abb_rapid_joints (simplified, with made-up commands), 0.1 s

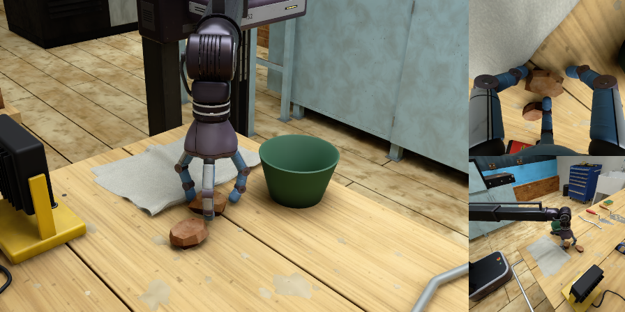R joints 46 272 276 0 -84 -61, 757 -727 869, 7 -8 -99, 96 26 5, 67, tips 0 -42 147, 36 21 146, -36 21 147. Torso joints 634. Camera 1331 -1199 1369, -64 59 -49, 67 74 1
MoveAbsJ [45.8,271.6,276.5,-0.1,-83.9,-60.9], v10, fine, tool0;
g_MoveTo 67.4;
Set_thumb [0.0,-41.8,146.8];
Set_index [35.9,20.9,146.4];
Set_middle [-36.1,21.0,146.8];
Set_torso [633.8];

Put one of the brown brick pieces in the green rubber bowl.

g_MoveTo 48.0;
Set_thumb [0.0,-29.8,146.8];
Set_index [26.9,14.9,146.4];
Set_middle [-26.0,15.0,146.8];
